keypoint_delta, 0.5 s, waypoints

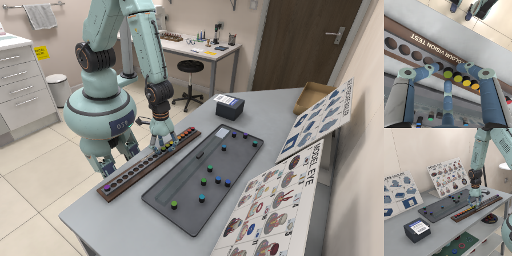R -103 568 653, 0 100 1, 64 0 77, 40, tips 0 -28 146, 24 14 146, -24 14 146. Base. Camera 604, 1 58 81, 100 -2 0

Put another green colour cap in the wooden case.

R501481498496499497504499502t500498500i502501501m499501500 B500500500
